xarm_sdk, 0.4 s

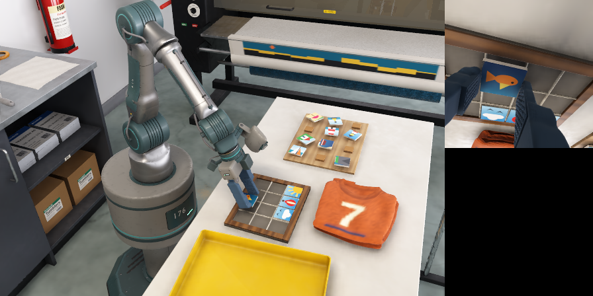R 482 2 47, 33 20 -92, -26 96 12, 46. Base. Camera 1067 -803 915, -53 62 -58, 78 63 -4
arm.set_servo_cartesian([481.9, 1.8, 46.7, 172.8, 21.7, -167.6])
arm.set_gripper_position(438)
base.move(0.0, 0.0, 0.0)

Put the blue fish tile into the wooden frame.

arm.set_servo_cartesian([485.5, 3.8, 37.7, 172.8, 21.7, -167.6])
arm.set_gripper_position(402)
base.move(0.0, -0.1, 0.0)
